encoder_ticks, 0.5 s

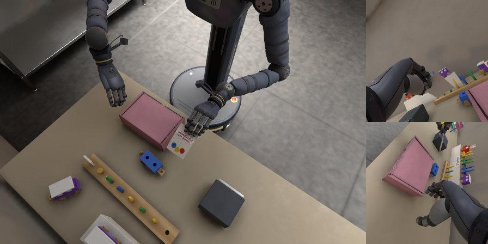R joints 70 30 -69 85 74 -64 -37, 623 -79 137, 29 -16 -94, 18 98 -11, 70, tips 15 4 124, 21 89 126, 4 89 125, -12 90 122, -27 91 108. L joints -4 28 -12 117 -56 -24 77, 573 254 162, 89 2 -45, -45 -1 -89, 0, tips 15 -42 123, 21 -54 125, 4 -52 125, -12 -50 121, -27 -51 109. Torso joints 652. Base. Camera 863 446 898, -37 -27 -89, -61 79 1
2844,2390,1264,3011,2889,1320,1627,70,15,4,124,21,89,126,4,89,125,-12,90,122,-27,91,108,2001,2366,1907,3379,1416,1772,2928,0,15,-42,123,21,-54,125,4,-52,125,-12,-50,121,-27,-51,109,652,0,0,2048

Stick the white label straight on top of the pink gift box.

2844,2391,1264,3011,2889,1320,1626,70,15,4,124,22,88,126,4,89,125,-12,90,122,-27,91,109,2054,2196,1736,3371,1309,1661,2826,0,17,-49,121,20,-49,124,5,-49,123,-12,-50,121,-27,-51,109,652,0,0,2048
